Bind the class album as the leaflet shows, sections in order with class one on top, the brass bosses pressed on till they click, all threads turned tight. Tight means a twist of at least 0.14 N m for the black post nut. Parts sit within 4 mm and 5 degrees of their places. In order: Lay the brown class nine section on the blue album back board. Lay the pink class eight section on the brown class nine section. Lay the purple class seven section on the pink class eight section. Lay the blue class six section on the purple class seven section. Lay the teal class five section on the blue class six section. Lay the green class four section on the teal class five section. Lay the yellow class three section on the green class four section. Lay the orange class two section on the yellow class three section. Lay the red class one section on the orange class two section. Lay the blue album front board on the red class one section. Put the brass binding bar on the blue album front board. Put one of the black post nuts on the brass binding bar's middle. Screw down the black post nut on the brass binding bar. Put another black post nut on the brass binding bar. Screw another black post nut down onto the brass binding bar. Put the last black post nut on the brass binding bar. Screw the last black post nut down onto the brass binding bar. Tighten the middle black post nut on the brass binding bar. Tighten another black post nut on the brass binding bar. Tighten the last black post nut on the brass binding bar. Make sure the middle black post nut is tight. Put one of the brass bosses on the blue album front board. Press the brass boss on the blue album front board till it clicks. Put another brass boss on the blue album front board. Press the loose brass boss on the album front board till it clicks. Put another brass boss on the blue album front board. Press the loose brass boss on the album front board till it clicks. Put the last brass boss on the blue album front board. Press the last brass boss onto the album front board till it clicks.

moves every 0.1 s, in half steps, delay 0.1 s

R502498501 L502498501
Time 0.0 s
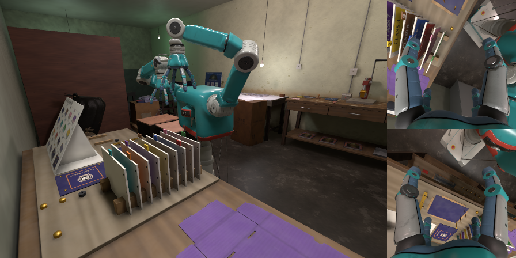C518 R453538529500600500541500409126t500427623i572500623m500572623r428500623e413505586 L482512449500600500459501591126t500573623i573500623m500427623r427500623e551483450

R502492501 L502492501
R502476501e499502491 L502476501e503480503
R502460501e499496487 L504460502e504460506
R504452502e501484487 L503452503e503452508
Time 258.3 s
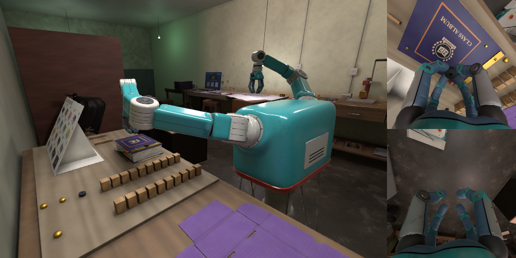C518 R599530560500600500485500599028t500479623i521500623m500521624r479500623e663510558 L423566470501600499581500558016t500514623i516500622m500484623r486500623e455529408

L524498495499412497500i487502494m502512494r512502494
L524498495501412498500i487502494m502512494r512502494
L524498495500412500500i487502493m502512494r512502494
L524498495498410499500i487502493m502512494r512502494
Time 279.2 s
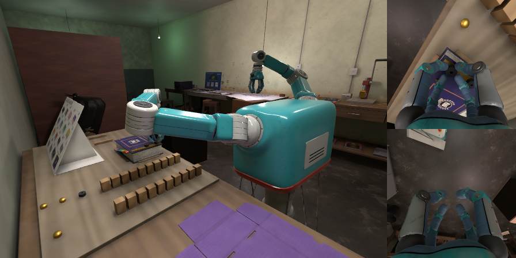C518 R599530560500600500485500599028t500479623i521500623m500521624r479500623e663510558 L450577465501600499565499424022t500518622i517500623m500482622r482500622e457530394

L501498498500388500500t500500501i502500501m500499501e503490497
L503498499498388499500t500501501i502500500m500499501r499500500
L502496501498388499500m500499501
L501498498498386499500m500499500
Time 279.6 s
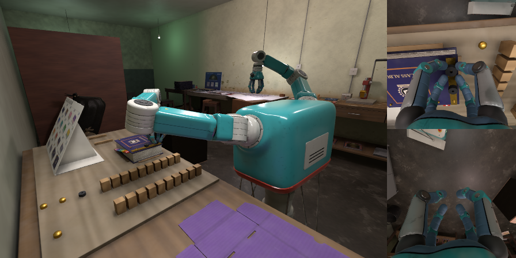C518 R599530560500600500485500599028t500479623i521500623m500521624r479500623e663510558 L450577465501600499600499497025t500519623i519500623m500481623r481500623e457529393

L501498498500388500500t500501500
L501496498500386500500
L503496499498388499500
L501498498498388499500
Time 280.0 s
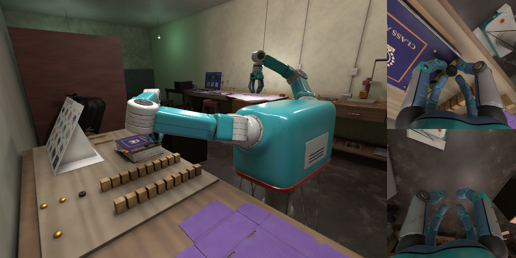C518 R599529560500600500485500599028t500479623i521500623m500521624r479500623e663510558 L450577465501600500570500572026t500520623i520500623m500480623r480500623e457529393

L501498498497388501500e502492501
L501496498499388502500
L502496501500388500500
L500498500498386499500
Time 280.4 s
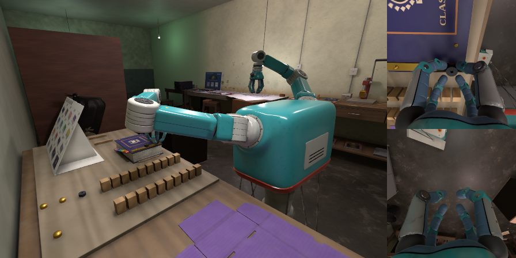C518 R599530560500600500485500599028t500479623i521500623m500521624r479500623e663510558 L450577465500600499494501600027t500520623i520500623m500480623r480500623e458528393

L501498498498386499500
L501498498500388500500
L501496498500388500500
L501496498498386499500e502490501
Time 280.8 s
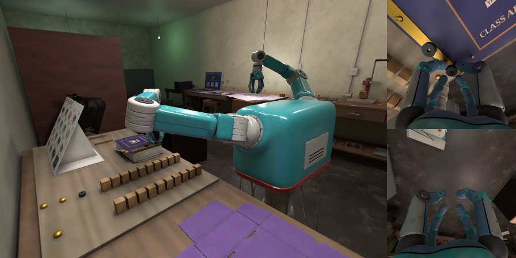C518 R599530560500600500485500599028t500479623i521500623m500521624r479500623e663510558 L450577465501600500422501563027t500520623i520500623m500480623r480500623e458527393

L501498498498386499500
L500498500498388499500
L501498498498388499500
L501498498498388499500
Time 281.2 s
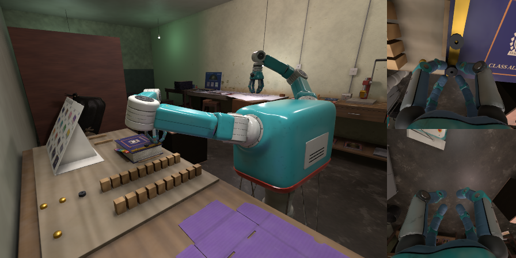C518 R599530560500600500485500599028t500479623i521500623m500521624r479500623e663510558 L450577465501600500401501484027t500520623i520500623m500480623r480500623e458526393

L503498499498386499500
L502496501498388499500
L500496500497388501500t500499500i499500500m500501500r501500500
L501500498499420502500t500496500i495500500m500504500r504500500
